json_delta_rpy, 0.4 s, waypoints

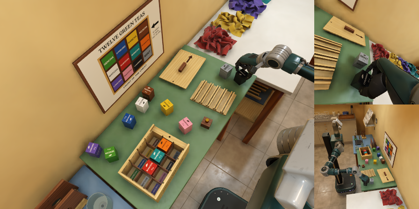R 323 -555 59, 2 -1 -100, 92 -40 3, 30, tips 15 16 125, 15 78 126, 7 43 74, -10 40 66, -22 39 59. Base. Camera 220 189 887, 36 -39 -85, -82 -57 -9

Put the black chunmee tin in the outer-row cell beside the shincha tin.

{"arm": {"position": {"x": -0.1, "y": 0.2, "z": 0.1}, "grip": 0.12, "thumb": {"thumb_x": 0.0, "thumb_y": 5.0, "thumb_z": 0.1}, "index": {"index_x": 0.0, "index_y": -8.7, "index_z": 0.0}, "middle": {"middle_x": 0.0, "middle_y": 0.9, "middle_z": -0.7}, "ring": {"ring_x": 0.0, "ring_y": 0.0, "ring_z": 0.1}, "little": {"little_x": 0.2, "little_y": 0.0, "little_z": 0.0}}, "base": {"forward": -0.1, "left": -0.2, "turn_left": 0.0}}
